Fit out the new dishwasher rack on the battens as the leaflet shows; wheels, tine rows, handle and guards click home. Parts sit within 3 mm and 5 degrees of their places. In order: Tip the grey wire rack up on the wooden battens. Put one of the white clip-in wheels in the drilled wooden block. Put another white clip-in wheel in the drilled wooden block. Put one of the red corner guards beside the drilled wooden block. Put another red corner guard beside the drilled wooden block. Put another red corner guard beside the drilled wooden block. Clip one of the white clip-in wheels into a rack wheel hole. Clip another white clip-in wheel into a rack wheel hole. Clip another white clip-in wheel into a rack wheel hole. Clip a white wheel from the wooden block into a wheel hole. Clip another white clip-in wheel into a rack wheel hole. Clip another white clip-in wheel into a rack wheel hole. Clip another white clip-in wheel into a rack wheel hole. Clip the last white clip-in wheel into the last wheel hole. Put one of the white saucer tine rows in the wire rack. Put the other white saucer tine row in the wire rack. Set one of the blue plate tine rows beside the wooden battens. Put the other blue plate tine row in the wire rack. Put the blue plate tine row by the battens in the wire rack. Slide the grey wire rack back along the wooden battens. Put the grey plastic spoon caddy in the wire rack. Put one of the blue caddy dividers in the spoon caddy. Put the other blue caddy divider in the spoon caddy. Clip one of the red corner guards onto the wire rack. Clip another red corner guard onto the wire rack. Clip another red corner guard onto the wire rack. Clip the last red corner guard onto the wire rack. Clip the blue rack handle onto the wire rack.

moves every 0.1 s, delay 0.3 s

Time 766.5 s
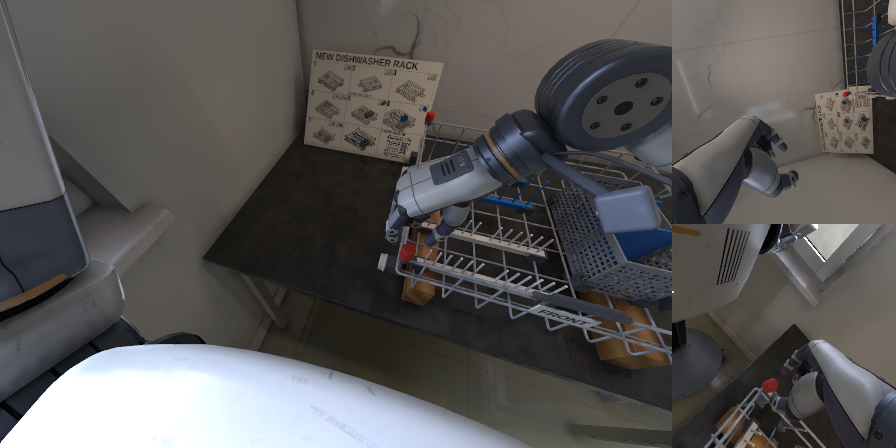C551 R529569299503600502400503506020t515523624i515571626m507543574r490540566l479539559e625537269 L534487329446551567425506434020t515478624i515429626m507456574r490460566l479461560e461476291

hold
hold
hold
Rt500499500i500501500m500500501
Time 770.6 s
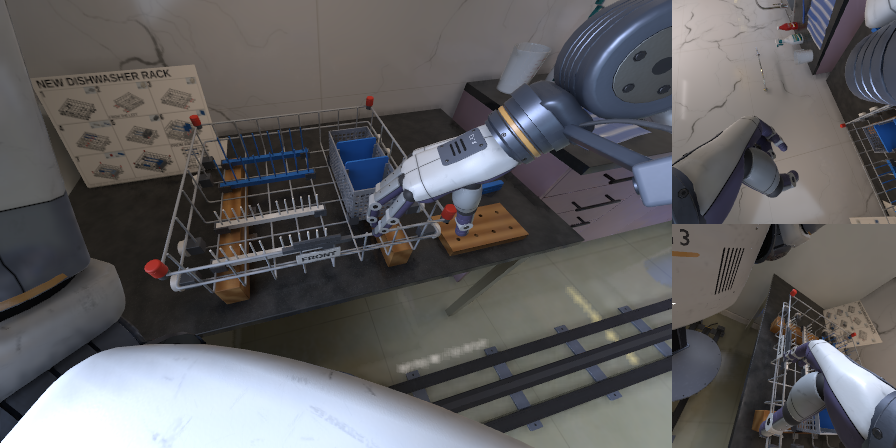C551 R529564300503600502400503506096t515490623i521602626m504605625r487605621l472602603e625534269 L534488329446551567425506434020t515478624i515429626m507456574r490460566l479461560e461476291

R535506534500512501500t500514500i500488500m500488500r500488500l500489501
R537506536500512501500t500514500i500487500m500488500r500488500l500487500e509507487
R538508537500513500500t500504500i500488500m500488500r500488500l500495500e506504490
R536509536500513500500t500502500i500495500m500495500r500495500l500494500e505504492
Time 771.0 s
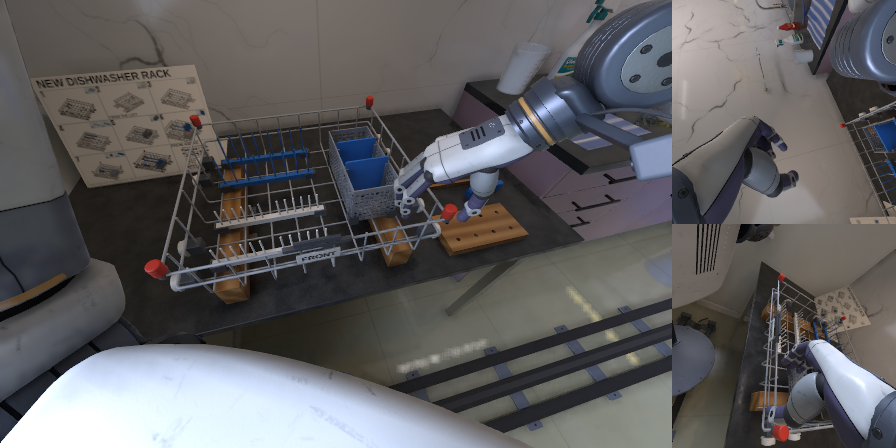C551 R539565310503600502402503518062t515510624i521586625m504587625r487587621l473587609e627537265 L534488329446551567425506434020t515478624i515429626m507456574r490460566l479461560e461476291

R536512535500513500500t500502500i500496500m500495500r500495500l500496500
R536515535501513500500m500497500
R536518535501513500500t500499500i500499500m499500500
R535519534500513500500t500505500i500497500m500499500
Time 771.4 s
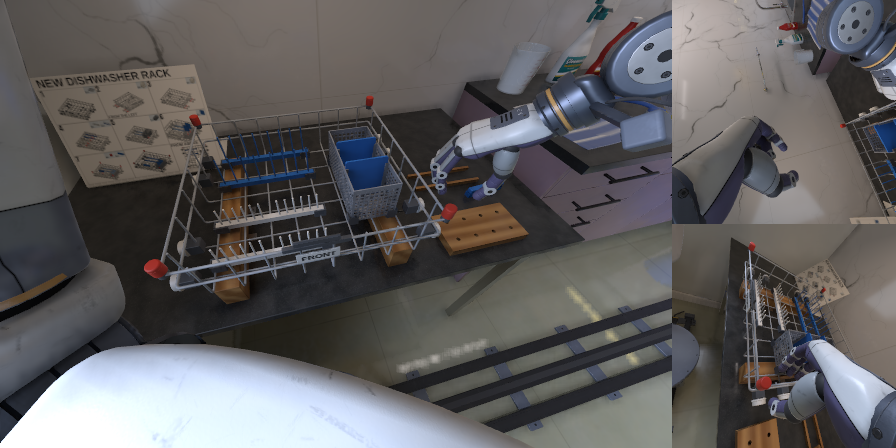C551 R555569325502600500407502537042t515518624i521574625m504576625r487576621l472577609e630539261 L534487329446551567425506434020t515478624i515429626m507456574r490460566l479461560e461476291

R535519534500513500500t500499500i500501500m499500500
R535519534501512500500t500507499i500497500m500498500e498505505
R535519534501512500500t500499500i500501500m500499500e497504506
R534519534500513500500t500500501e495506510
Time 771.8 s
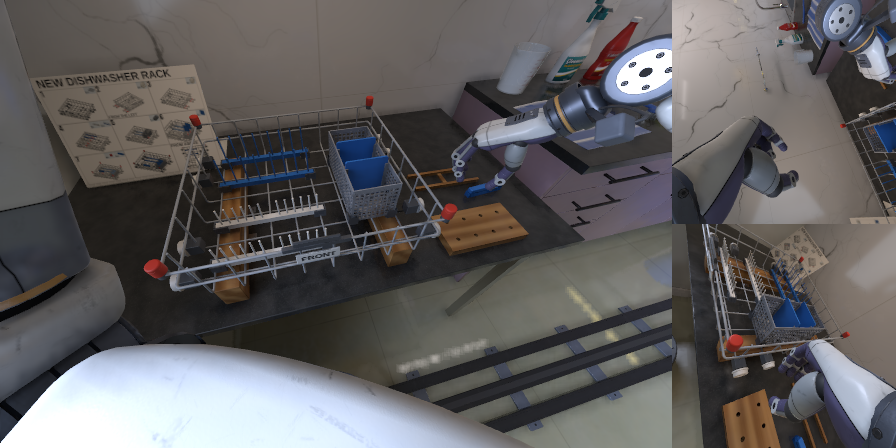C551 R569576339502600500415502552038t515520624i521572625m504574625r487573621l472575609e631544260 L534487329446551567425506434020t515478624i515429626m507456574r490460566l479461560e461476291

R535519534500513500500t500498500e494507511
R535519534501513500500e493505512
R534519534501513500500
R535519534501513500500
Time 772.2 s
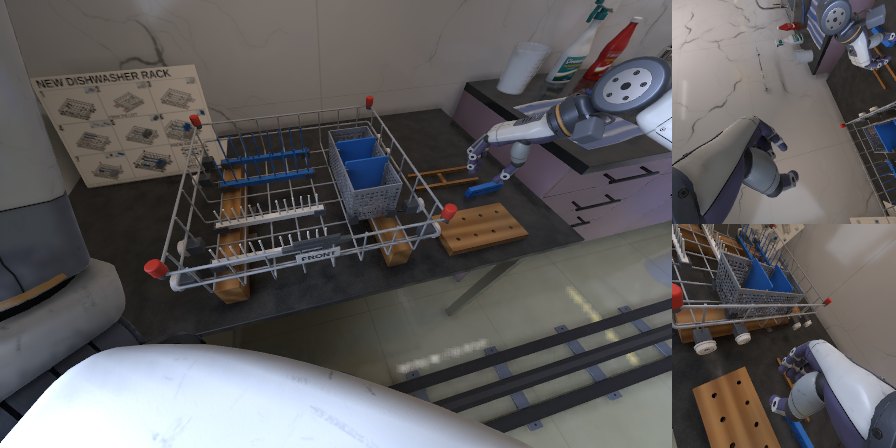C551 R586585355501600499428501569036t515521625i521572625m504572625r487573621l472575609e630547264 L534488328446551567425506434020t515478624i515429626m507456574r490460566l479461560e461477291

R535519534500513500500
R534519534500513500500
R530519531501511500500
R526520527501510500500
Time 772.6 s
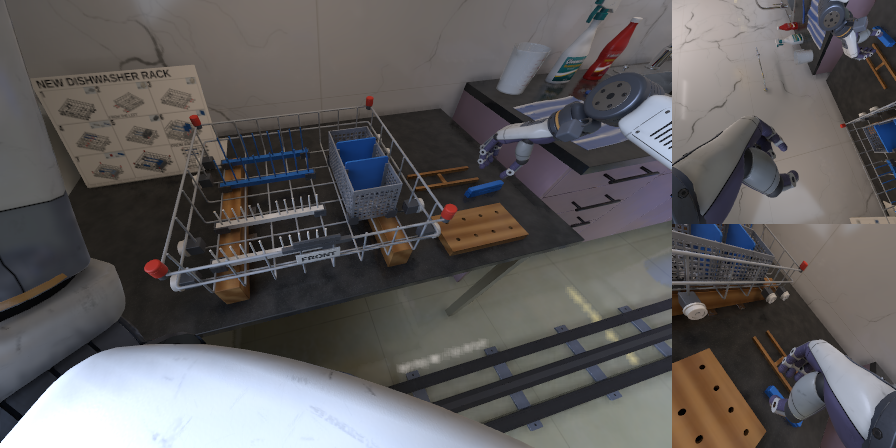C551 R599593368500600500440501580036t515521624i521573625m504572625r487573621l472575609e626550270 L534488329446551567425506434020t515478624i515429626m507456574r490460566l479461560e461477291

R518521518501507500500
R509520510
R503516505500501499500
R500511502
